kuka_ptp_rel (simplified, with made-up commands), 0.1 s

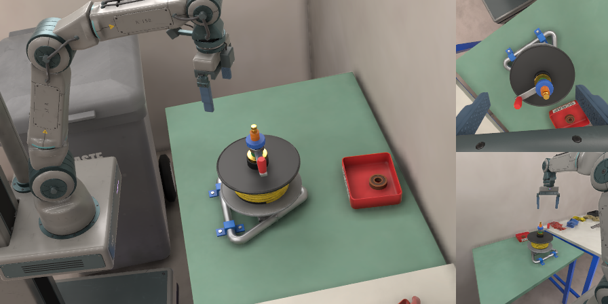R joints -11 11 -18 74 4 96 15, 509 -25 394, -1 0 -100, 37 93 0, 110. Torso joints 387. Camera 591 -1305 1379, -5 73 -68, 99 -5 -12

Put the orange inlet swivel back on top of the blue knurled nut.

END
